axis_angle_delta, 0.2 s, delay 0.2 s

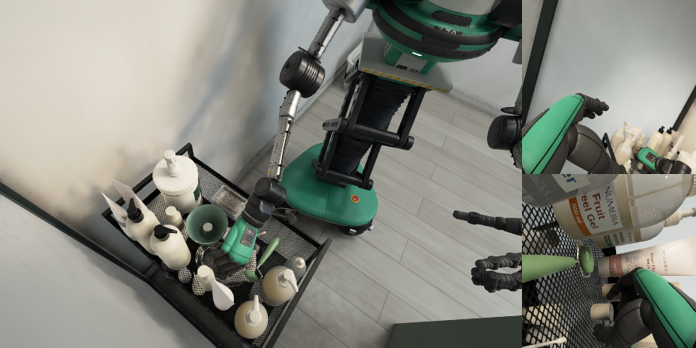R 684 -364 725, 27 -56 -78, 96 24 16, 26, tips 15 19 124, 15 75 125, 6 43 74, -10 40 66, -22 39 60. L 594 49 1016, 2 -93 -37, -94 12 -33, 96, tips 15 12 123, 21 -106 124, 4 -106 125, -13 -107 122, -28 -104 102. Camera 828 -287 1382, -54 -7 -84, -27 96 10

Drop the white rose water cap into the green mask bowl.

right position: 0.0 0.0 0.0; gripper: 1.5; thumb: 0.0 0.8 0.0; index: 0.0 -0.7 0.0; middle: 0.0 0.0 0.0; ring: -0.1 0.0 0.0; little: 0.0 0.0 -0.1
left position: 0.0 0.0 0.0
